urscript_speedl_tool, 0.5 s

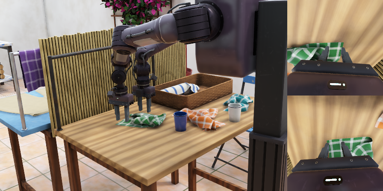R -24 555 1564, 0 100 0, 81 0 -58, 40. L -129 554 1446, 0 100 0, -87 0 50, 40. Camera 583, -2 29 96, 100 5 0

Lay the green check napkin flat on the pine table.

speedl(in_tool([-0.003, -0.003, 0.022, 0.00, 0.00, 0.00]), a=5) # right
rq_move(162) # right
speedl(in_tool([-0.005, 0.002, 0.022, 0.00, 0.01, 0.00]), a=5) # left
rq_move(162) # left
